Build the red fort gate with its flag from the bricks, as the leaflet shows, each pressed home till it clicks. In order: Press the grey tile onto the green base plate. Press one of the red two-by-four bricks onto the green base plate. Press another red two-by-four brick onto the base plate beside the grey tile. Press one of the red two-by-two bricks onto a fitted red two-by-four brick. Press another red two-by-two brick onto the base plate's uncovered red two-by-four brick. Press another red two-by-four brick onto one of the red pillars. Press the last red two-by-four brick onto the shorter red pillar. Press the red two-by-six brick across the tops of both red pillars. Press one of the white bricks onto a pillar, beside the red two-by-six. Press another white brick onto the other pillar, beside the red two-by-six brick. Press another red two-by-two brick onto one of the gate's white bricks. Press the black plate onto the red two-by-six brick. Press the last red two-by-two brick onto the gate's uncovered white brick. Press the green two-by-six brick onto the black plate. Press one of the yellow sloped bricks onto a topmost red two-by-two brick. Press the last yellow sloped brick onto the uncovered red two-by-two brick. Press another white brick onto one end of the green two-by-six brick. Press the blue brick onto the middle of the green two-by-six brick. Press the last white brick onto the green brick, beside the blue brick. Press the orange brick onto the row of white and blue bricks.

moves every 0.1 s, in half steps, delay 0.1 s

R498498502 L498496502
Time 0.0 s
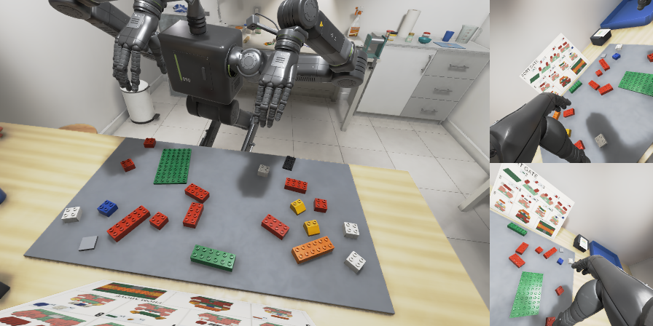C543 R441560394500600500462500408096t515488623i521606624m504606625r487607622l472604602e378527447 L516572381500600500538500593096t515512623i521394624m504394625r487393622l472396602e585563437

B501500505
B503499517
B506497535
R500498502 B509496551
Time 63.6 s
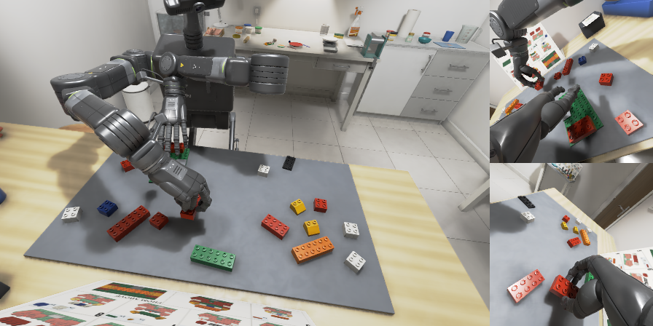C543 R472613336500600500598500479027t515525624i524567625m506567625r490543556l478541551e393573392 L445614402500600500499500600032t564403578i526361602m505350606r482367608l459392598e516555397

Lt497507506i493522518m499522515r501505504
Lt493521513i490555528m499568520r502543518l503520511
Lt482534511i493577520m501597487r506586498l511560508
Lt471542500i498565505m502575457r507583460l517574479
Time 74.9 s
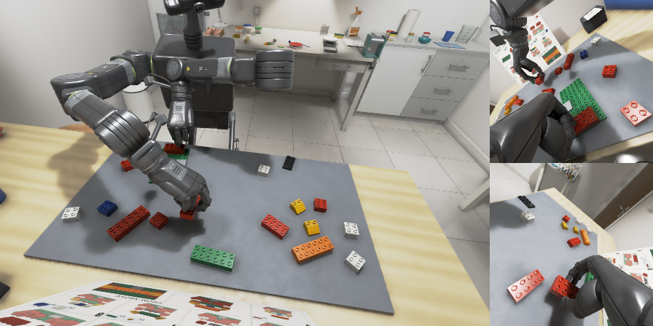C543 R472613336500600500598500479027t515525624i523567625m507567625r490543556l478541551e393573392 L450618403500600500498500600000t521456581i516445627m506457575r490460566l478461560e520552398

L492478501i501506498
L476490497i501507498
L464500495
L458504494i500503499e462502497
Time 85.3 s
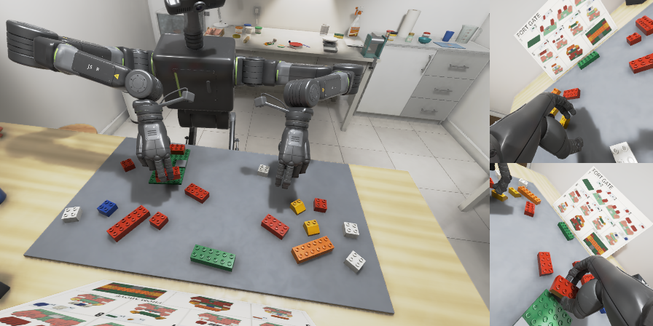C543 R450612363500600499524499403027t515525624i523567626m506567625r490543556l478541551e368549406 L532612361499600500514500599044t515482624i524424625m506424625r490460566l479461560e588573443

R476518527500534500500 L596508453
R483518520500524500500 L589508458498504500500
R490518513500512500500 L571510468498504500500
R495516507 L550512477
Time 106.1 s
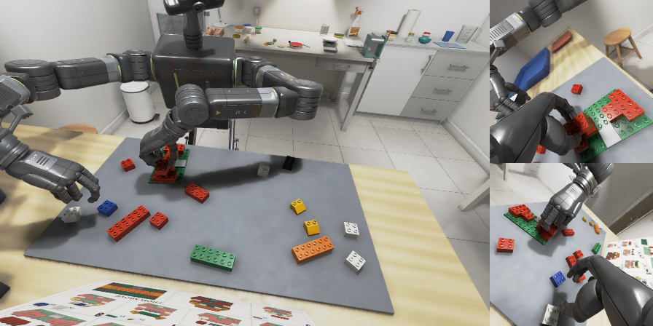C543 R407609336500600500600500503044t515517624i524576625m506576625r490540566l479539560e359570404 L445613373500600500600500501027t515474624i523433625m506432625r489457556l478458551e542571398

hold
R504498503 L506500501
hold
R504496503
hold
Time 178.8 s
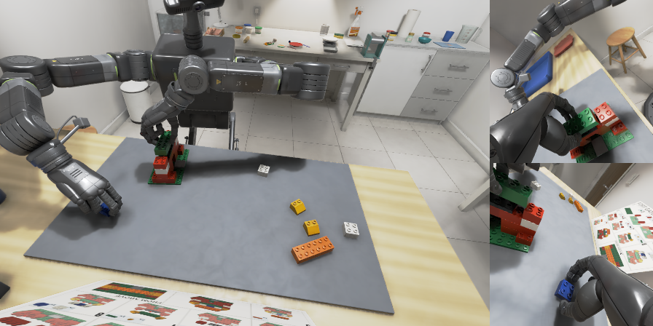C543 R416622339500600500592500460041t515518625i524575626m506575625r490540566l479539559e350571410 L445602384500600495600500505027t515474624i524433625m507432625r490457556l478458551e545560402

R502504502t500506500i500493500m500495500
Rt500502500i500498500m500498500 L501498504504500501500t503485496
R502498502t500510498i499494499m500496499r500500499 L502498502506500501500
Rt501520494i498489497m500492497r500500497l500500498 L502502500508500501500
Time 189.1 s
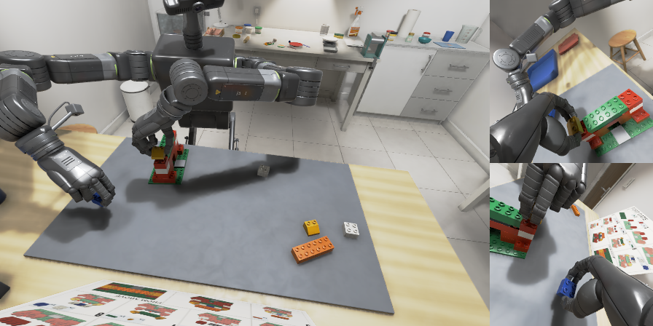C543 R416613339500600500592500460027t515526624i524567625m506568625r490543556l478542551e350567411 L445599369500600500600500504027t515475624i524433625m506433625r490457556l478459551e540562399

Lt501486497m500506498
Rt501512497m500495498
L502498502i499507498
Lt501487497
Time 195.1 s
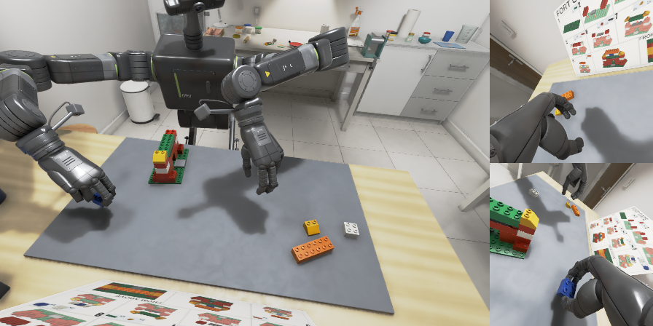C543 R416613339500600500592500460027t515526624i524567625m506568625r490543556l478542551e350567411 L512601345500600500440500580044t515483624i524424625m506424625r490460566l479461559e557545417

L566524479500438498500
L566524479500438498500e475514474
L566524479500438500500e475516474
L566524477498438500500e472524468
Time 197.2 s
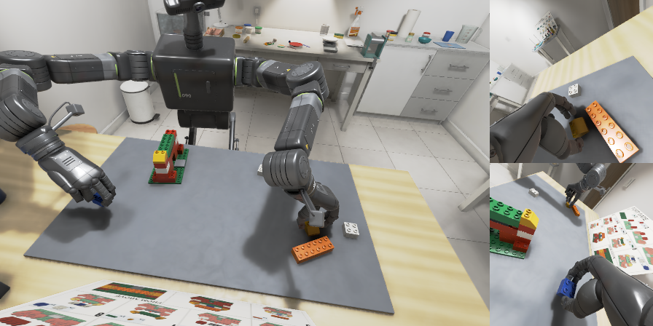C543 R416613339500600500592500460027t515526624i524567625m506568625r490543556l478542551e350567411 L548622331500600500403500474043t515483624i524425625m506424625r490460566l479461559e544562401

L500504502t500496500i500504500m500504500
Lt500497500i500504500m500503500
Lt500501500i499500500m500500501
Lt501485496i499506498m500507498r500500499l500500499
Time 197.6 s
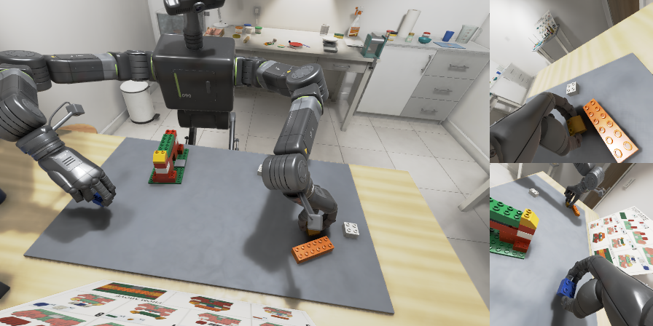C543 R416613339500600500592500460027t515526624i524567625m506568625r490543556l478542551e350567411 L548624331500600500403500474030t515476624i524430625m506431625r490460566l479461559e544563401

Lt503469489i498514496m499514494r500500497l500500497
L501496504t504464485i498517495m499518492
L501482504t503468487m499517493r500500497l501500497
L499464504500502500500t503469488r500500497e492482501
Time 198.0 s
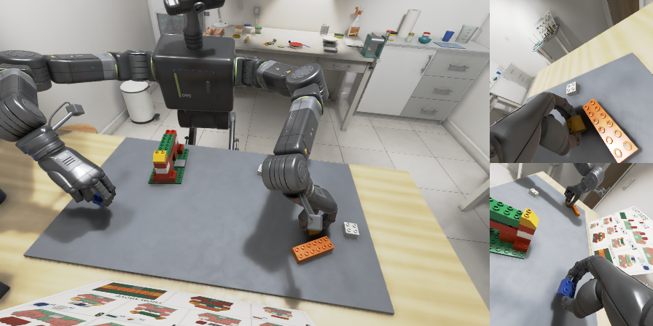C543 R416613339500600500592500460027t515526624i524567625m506568625r490543556l478542551e350567411 L548624331500600500403500474026t516472623i523432625m506432625r490460563l479460557e544563401

L491448507500508500500t502472490i499515496m499516494l501499498e497472508
L480442513500516500500t502475492i499513497m500514495r500500497l500500498e506466515
Re505502495 L466442525500530500500t501479493i499510497m500511496l500500498e521456525
L453444534500544500500t501483495i499508498m500509497r500499497l500500498e527450534
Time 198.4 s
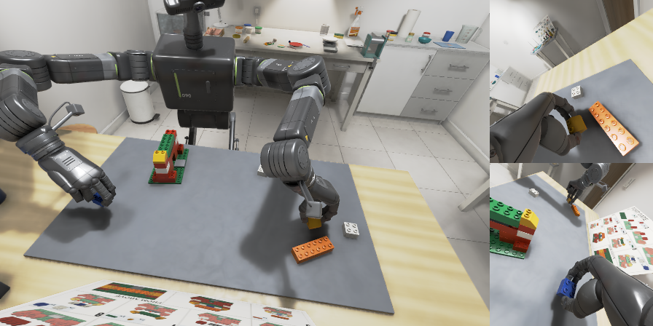C543 R416613339500600500592500460027t515526624i524567625m506568625r490543556l478542551e350567411 L546616332500600500402500480026t516473624i523432625m506432625r490460560l479460554e545558403

L441450542500556500500t500486497i499506499m499508498l500499498e533450541
L435452543500560500500t500487497e533460541
L433456545500562500500r500499499l500499499e531468539
L431458545500562500500m500507497l500499499e527472536
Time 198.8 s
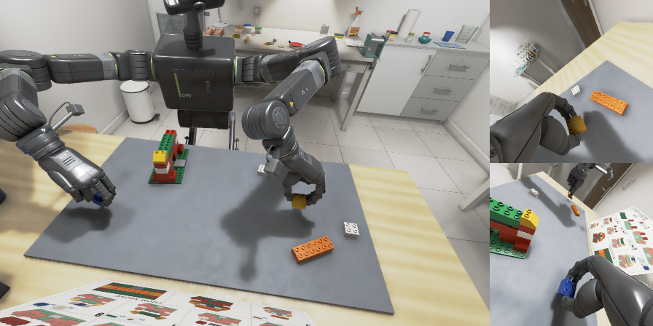C543 R416613339500600500592500460027t515526624i524567625m506568625r490543556l478542551e350567411 L535605340500600500401500515027t515474624i523432625m506432625r490459557l478459552e552548411

L433460545500562500500t501487497i500505499r500499499e525474536
L433464547502564500500t501488497r499499499
L433468547502564500500t501487497r499498499
L433470545502562502500t501486496i499506498
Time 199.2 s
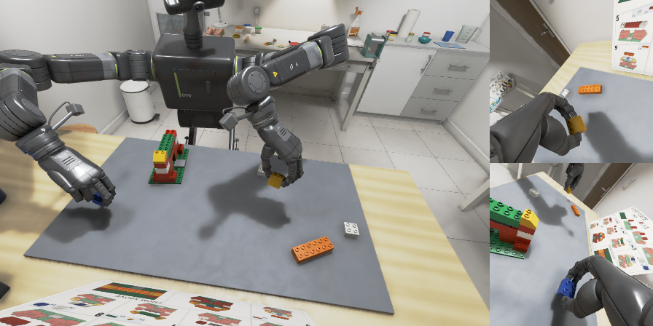C543 R416613339500600500592500460027t515526624i524567625m506568625r490543556l478542551e350567411 L522598349501600500417501556027t515474624i523432625m506432625r490458556l478458551e558543419

L433472545500562502500
L433476545500562502500t501485496m500508497e517494523
L431480547500562500500t501482495i500508498m500509497e515494520
L433482547500562500500t501480494i499509498m499510496e512500514
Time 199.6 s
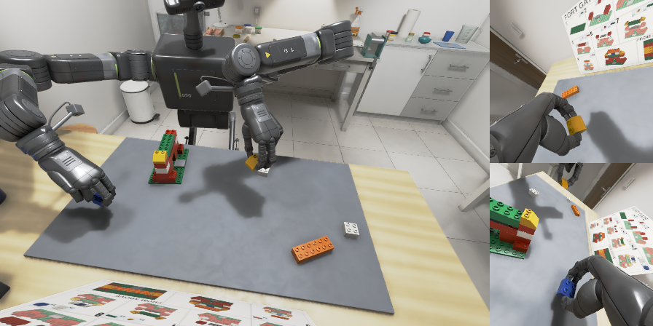C543 R416613339500600500592500460027t515526624i524567625m506568625r490543556l478542551e350567411 L508593358500600500449500586027t515474624i523432625m506432625r490457556l478458551e562541424

L433484545500562500500t501479494m499511496e513504510
L433486545502562502500i499510498e511506506
L433490545502562502500e508508501
L433492545500562502500e506510499
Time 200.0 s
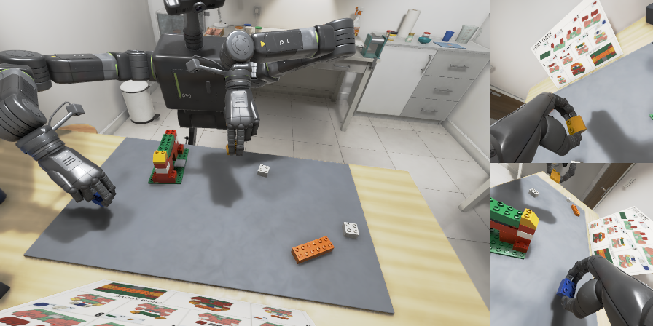C543 R416613339500600500592500460027t515526624i524567625m506568625r490543556l478542551e350567411 L494590367501600500490500600026t515473624i523432625m506432625r490457556l478458551e564541426

L433496545500564500500t501481495i499509498e503510494
L433498545500562500500
L433500545500562500500t501483495i499508498m500509497
L433504547500564502500t501484495i499507498
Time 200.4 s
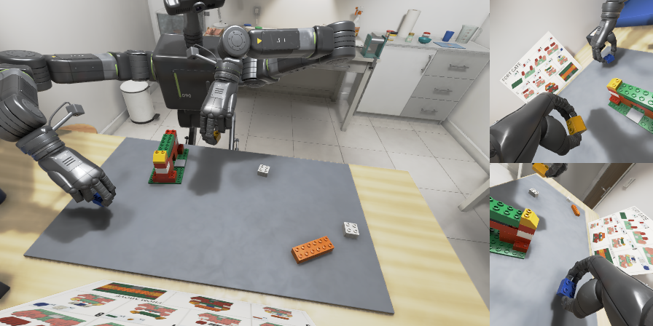C543 R416613339500600500592500460027t515526624i524567625m506568625r490543556l478542551e350567411 L481589376501600500534500594026t515474624i523432625m506433625r490457556l478458551e565543425

L433506547502564502500t501485496m500508497
L433508547502564502500i500506498e480518469
L433510545500562500500t501483495i500507498m499509497e475514466
L433512545500562500500t501482495i499508498e467516461
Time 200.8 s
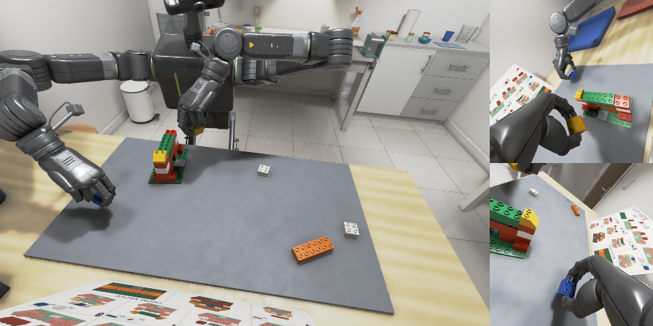C543 R416613339500600500592500460027t515526624i524567625m506568625r490543556l478542551e350567411 L467590385500600500571500571027t515474624i523432625m507432625r490457556l478458551e562546420

L433514545500562500500t501481495m500510497e466522457
L435516545500562502500e460528454
L437518542500558502500e458530454
L444520536500552500500e454530455
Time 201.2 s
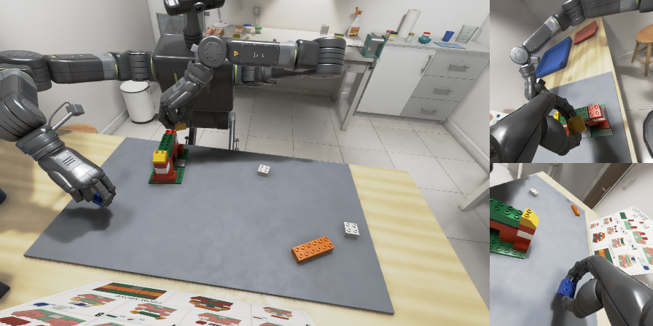C543 R416613339500600500592500460027t515526624i524567625m506568625r490543556l478542551e350567411 L454594394500600500594500534027t515474624i523432625m507432625r490457556l478458551e555550412

L460522529500540500500e462524466
L475524521500526500500t501483495e475522474
L488514510500512502500
hold
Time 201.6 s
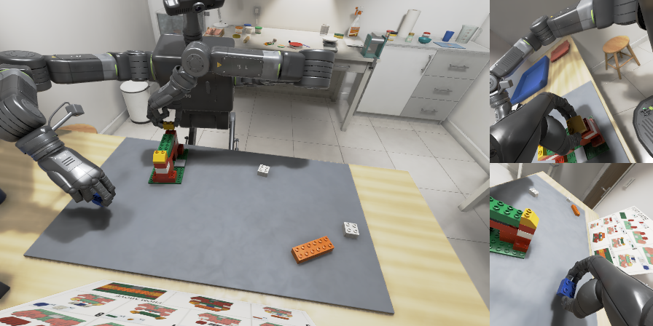C543 R416613339500600500592500460027t515526624i524567625m506568625r490543556l478542551e350567411 L445598400500600500600500505027t515474624i523432625m507432625r490457556l478458551e547554405

Lt501484496i500507499m499509497
hold
hold
Lt501485496
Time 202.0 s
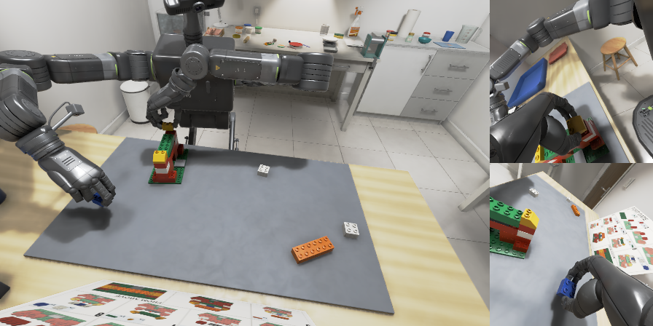C543 R416613339500600500592500460027t515526624i524567625m506568625r490543556l478542551e350567411 L444599401500600500600500504027t515474624i524432625m506432625r490457556l478458551e546555404

Lt501486496i499506498m499508497
L504500503t501487497
hold
Lt501485496m500508497
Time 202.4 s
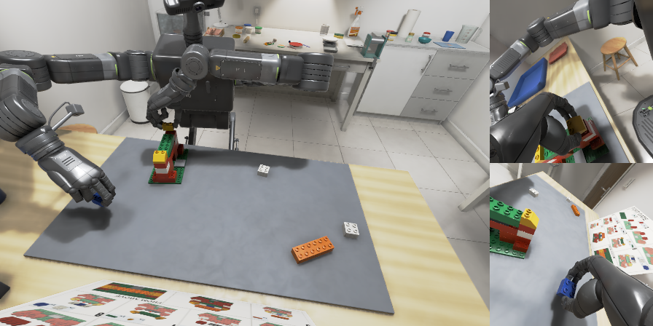C543 R416613339500600500592500460027t515526624i524567625m506568625r490543556l478542551e350567411 L444599401500600500600500504027t515474624i524432625m506432625r490457556l478458551e546555404

Rt503513497 Lt502483496i499507499m500509497
hold
Lt501483495
L502500502t501484496
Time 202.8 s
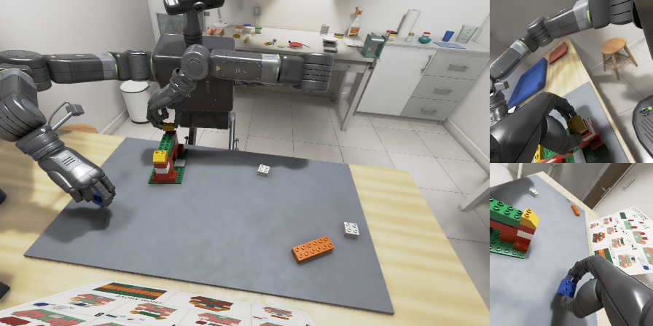C543 R416613339500600500592500460027t516526624i524568625m506568625r490543556l478542551e350567411 L444599401500600500600500504027t516474624i523432625m506432625r490457556l478458551e547555404

L500506502500502500500t500486496i499506498m500508497
L500510500t500487497
L502512500500502500500t500488497m500507498
L502510500t501487497i500506499
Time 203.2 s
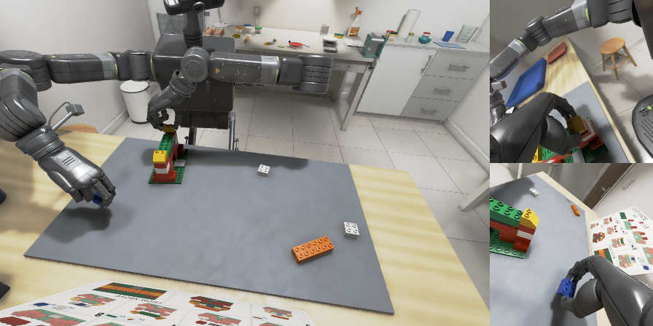C543 R416613339500600500592500460027t516526624i524568625m506568625r490543556l478542551e350567411 L444601400500600500600500503027t515474624i523432625m506432625r490457556l478458551e546556404

Lt501485496m500508497
Rt501513497 L500502500
L501500496t501486496
L503500494
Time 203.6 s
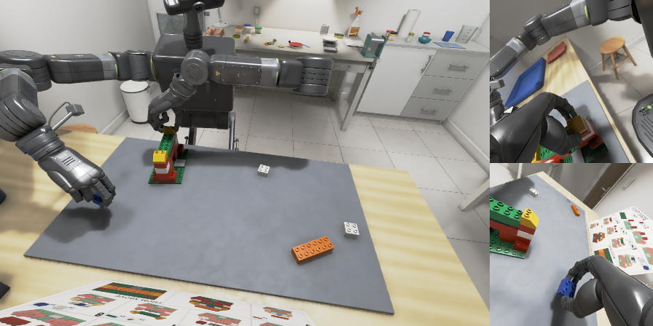C543 R416613339500600500592500460027t516526624i524568625m506568625r490543556l478542551e350567411 L444602400500600500600500502027t515474624i524432625m507432625r490457556l478458551e546557404

hold
L502502500t501476492i499511497m499513495r500501501l501500501
L502508502t503463484i498518494m498519491
L502512502t504459481i497521493m498521490
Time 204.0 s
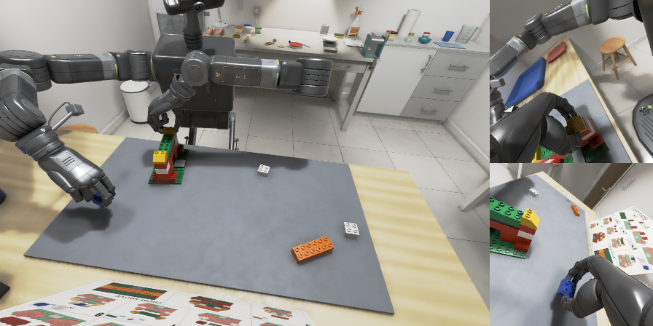C543 R416613339500600500592500460027t516526624i524568625m506568625r490543556l478542551e350567411 L444603399500600500600500502026t516473624i524432625m507433625r490457556l478458551e547558403

L502518502t505459481m499522490r500499500
L500522500r500499499l500500499
L500522500i498521493
L500524500t505459480m499521491
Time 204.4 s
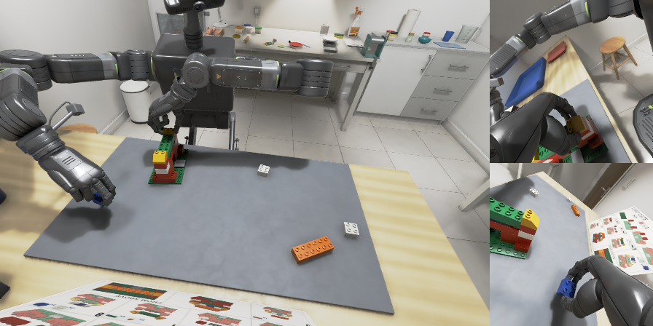C543 R416613339500600500592500460027t516526624i524568625m506568625r490543556l478542551e350567411 L444604399499600500600501503025t515473624i523433625m506433624r490457556l478458551e547559403

hold
hold
L502514502t502477493i498511497m500511496
L502506502t500500501i499500500m500501500
L502502502t500501500i500499500m500499500
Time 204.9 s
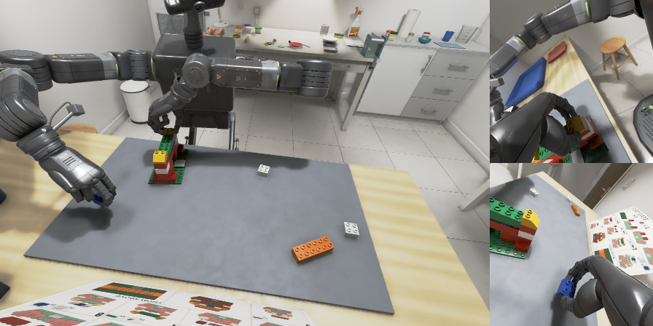C543 R416613339500600500592500460027t516526624i524568625m506568625r490543556l478542551e350567410 L444604399499600500600501503026t516473624i524433625m507433624r490457556l478458551e547559403

Rt500513497 L502498502t500501500i500499500m500499500
L502496502t500501499i500498500m500498500
L502494502t500502500i500497500m500498500e502494502
L502484502t500508500i500492500m500491500r500501504l500501503e499488504
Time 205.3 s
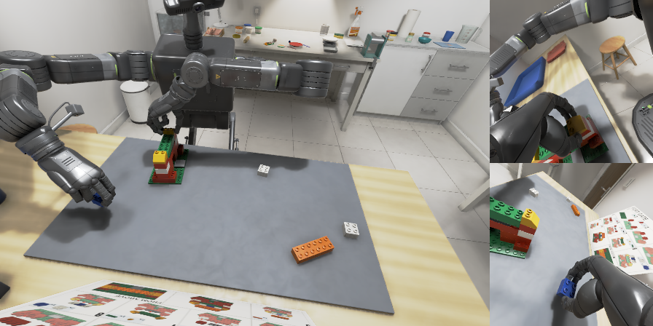C543 R416613339500600500592500460027t514526624i524567625m506568625r490543556l478542551e350567411 L444604399500600500600500502031t516477624i524430625m507431625r490457556l478458551e546559403

L502474502t500507500i500494500m500493500
L500464502t500504500r500502506l501502506
L502462502r500500504
L514462500500502500500r500499503l500500503
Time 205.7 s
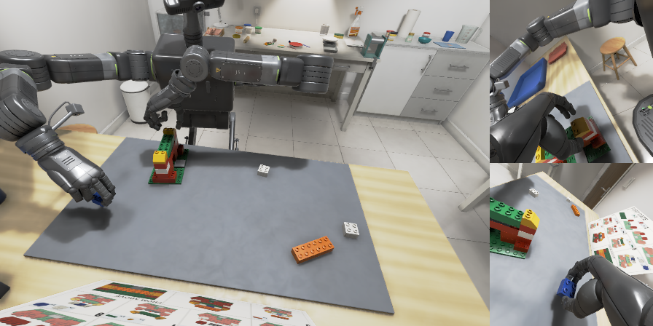C543 R416613339500600500592500460027t514526624i524567625m506568625r490543556l478542551e350567411 L444599399500600500600500502045t515483624i524424625m507423625r490459562l478460556e546556404

L529468496500504500500r500500502l500500502
L554478490500506500500
L575486484500510500500r500501501e555524524
L592496481500512500500r500501501l501500501e568534532
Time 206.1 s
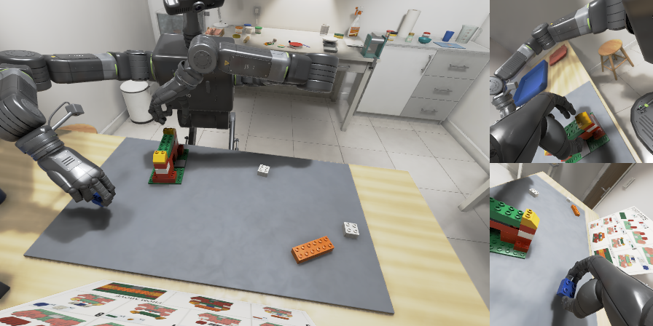C543 R416613339500600500592500460027t514526624i524567625m506568625r490543556l478542551e350567411 L452593397500600500600500499045t516483624i524424625m507423625r490459564l478461559e550556406

L600504480500512500500e568540536
L604516479500512500500r500501501e569542542
L606524479500514498500
Rt502512497 L604534479500514498500r500500501
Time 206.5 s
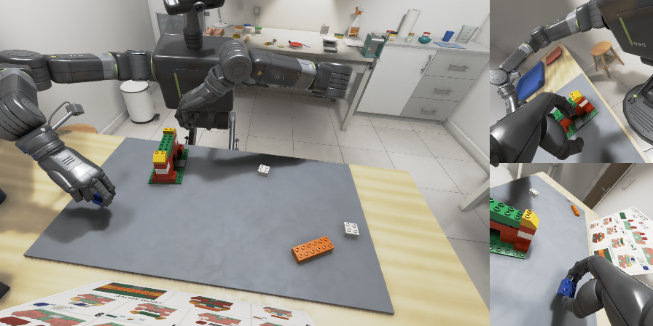C543 R416613339500600500592500460027t514526624i524567625m506568625r490543556l478542551e350567411 L472595393499600500600501491045t516483624i524424625m507423625r490460565l479461559e564564413

L602538476500514498500
L604544477500512498500
L604544479500512498500e540534544
Rt502513497 L604546479500512500500e534528543
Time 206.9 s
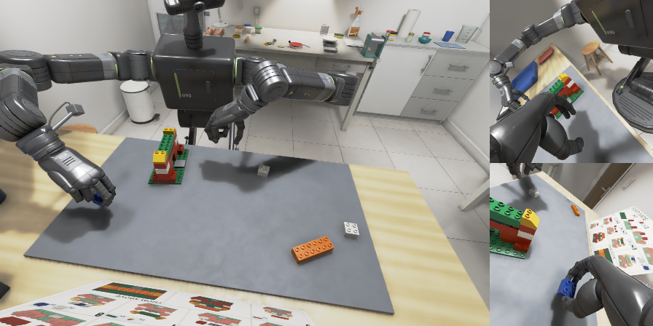C543 R416613339500600500592500460027t515526624i524568625m506568625r490543556l478542551e350567411 L493603387500600500598500482045t516483624i524424625m507423625r490460566l479461559e575573422

L600546478500514500500e529526538
L594544479500514498500e520520529
L583540482500512498500
L561530486
